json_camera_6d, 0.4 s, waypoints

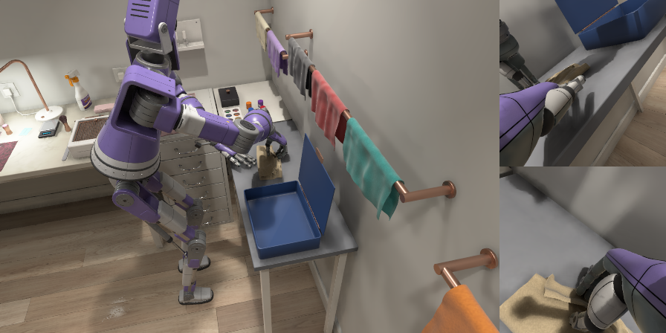R 107 -59 1613, -18 77 61, 96 0 28, 27, tips 14 25 125, 21 67 126, 4 67 125, -13 67 122. L -76 6 1622, 19 83 53, -92 -3 39, 28, tips 56 -104 75, 26 -140 101, 4 -153 102, -18 -145 97. Base. Camera 1757, -6 -75 -65
{"right": {"position": [0.107, -0.059, 1.613], "rotation": [-0.216, -0.638, 0.739, 0.960, 0.001, 0.281], "gripper": 0.027, "thumb": [0.014, 0.025, 0.125], "index": [0.021, 0.067, 0.126], "middle": [0.004, 0.067, 0.125], "ring": [-0.013, 0.067, 0.122]}, "left": {"position": [-0.076, 0.006, 1.622], "rotation": [-0.338, 0.562, -0.755, -0.921, -0.032, 0.388], "gripper": 0.028, "thumb": [0.056, -0.104, 0.075], "index": [0.026, -0.140, 0.101], "middle": [0.004, -0.153, 0.102], "ring": [-0.018, -0.145, 0.097]}, "base": [0.000, 0.000, 0.000]}

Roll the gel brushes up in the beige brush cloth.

{"right": {"position": [0.124, -0.058, 1.615], "rotation": [-0.216, -0.633, 0.743, 0.968, -0.038, 0.249], "gripper": 0.023, "thumb": [0.016, 0.029, 0.124], "index": [0.021, 0.067, 0.126], "middle": [0.004, 0.067, 0.125], "ring": [-0.013, 0.067, 0.122]}, "left": {"position": [-0.075, 0.006, 1.622], "rotation": [-0.338, 0.562, -0.755, -0.921, -0.032, 0.388], "gripper": 0.028, "thumb": [0.056, -0.104, 0.074], "index": [0.026, -0.142, 0.098], "middle": [0.004, -0.153, 0.102], "ring": [-0.017, -0.145, 0.097]}, "base": [0.000, 0.000, 0.000]}
